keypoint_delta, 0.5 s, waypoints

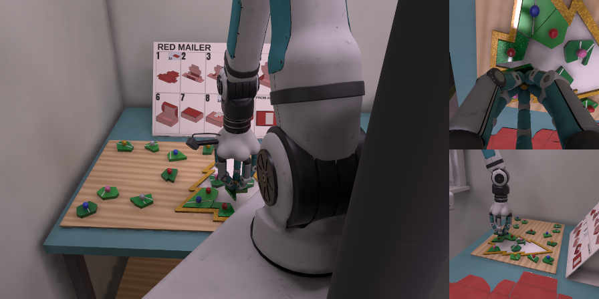R 27 551 706, 0 100 0, 69 0 72, 10, tips 0 -12 147, 12 -4 148, 8 11 147, -8 11 147, -12 -4 147. Base. Camera 1412, 0 55 84, 100 0 0

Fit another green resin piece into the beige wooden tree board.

R513526493505500509495500490t500504498i493503496m497494497r504494497l507502496 B500500500
